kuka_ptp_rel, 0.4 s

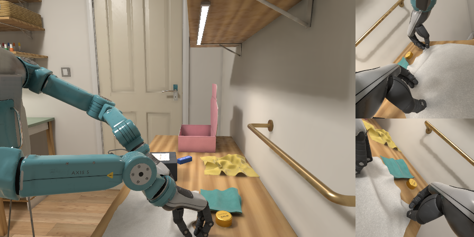R joints 68 7 -56 40 39 -40 13, 714 -101 16, 10 3 -99, 95 30 11, 5, tips 16 37 124, 21 57 125, 4 58 125. L joints 70 18 -81 76 33 -57 54, 608 52 15, 2 0 -100, -97 25 -1, 44, tips 15 -18 124, 21 -76 125, 4 -76 125. Torso joints 260. Base. Camera 704 -545 378, -6 98 -19, 100 6 0

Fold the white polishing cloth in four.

R: PTP_REL {A1 0.26, A2 0.07, A3 0.67, A4 -2.54, A5 1.49, A6 3.35, A7 -2.96}
R: GRIP(6.8)
R: SET_thumb({thumb_x -1.0, thumb_y -0.9, thumb_z -0.3})
L: GRIP(45.7)
L: SET_thumb({thumb_x 0.1, thumb_y 1.0, thumb_z -0.1})
